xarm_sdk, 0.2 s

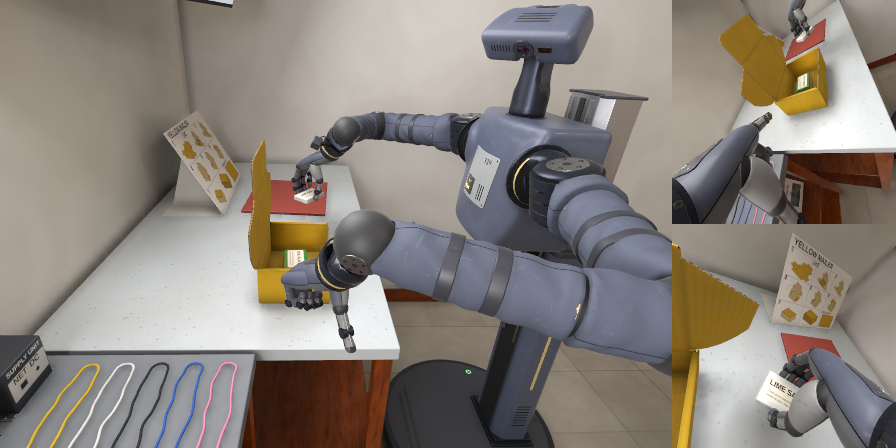R 515 -226 927, 5 6 -100, 79 -62 0, 45, tips 15 16 124, 21 76 125, 4 76 125, -12 77 122, -27 72 109. L 480 337 936, 2 -3 -100, -54 84 -4, 96, tips 17 31 114, 27 -146 94, 5 -40 64, -9 -38 59, -21 -38 54. Base. Camera 488 813 1326, -5 -90 -43, -100 4 4
right.set_servo_cartesian([515.4, -226.0, 927.2, 179.8, -4.7, 51.9])
right.set_gripper_position(396)
right.move_thumb(14.6, 16.5, 124.3)
right.move_index(20.9, 76.1, 125.4)
right.move_middle(3.9, 76.4, 125.5)
right.move_ring(-12.1, 76.9, 121.6)
right.move_little(-27.0, 71.7, 109.1)
left.set_servo_cartesian([479.5, 336.7, 936.0, -177.9, -0.2, -147.2])
left.set_gripper_position(850)
left.move_thumb(17.0, 31.4, 113.7)
left.move_index(26.8, -145.7, 94.4)
left.move_middle(5.3, -40.1, 64.1)
left.move_ring(-9.3, -37.8, 58.9)
left.move_little(-21.3, -37.9, 54.3)
base.move(0.0, 0.0, 0.0)

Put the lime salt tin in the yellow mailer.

right.set_servo_cartesian([508.3, -184.5, 928.1, 180.3, -4.8, 60.9])
right.set_gripper_position(264)
right.move_thumb(15.5, 37.1, 120.4)
right.move_index(20.6, 64.6, 123.5)
right.move_middle(4.6, 68.7, 123.4)
right.move_ring(-12.7, 74.8, 120.9)
right.move_little(-27.1, 71.5, 109.1)
left.set_servo_cartesian([479.5, 336.9, 935.9, -177.9, -0.2, -147.1])
left.move_thumb(17.1, 31.2, 113.8)
left.move_index(26.9, -146.8, 92.9)
left.move_middle(5.3, -39.8, 64.3)
left.move_ring(-9.5, -37.9, 59.0)
left.move_little(-20.6, -37.3, 54.8)
base.move(0.1, 0.0, 0.0)
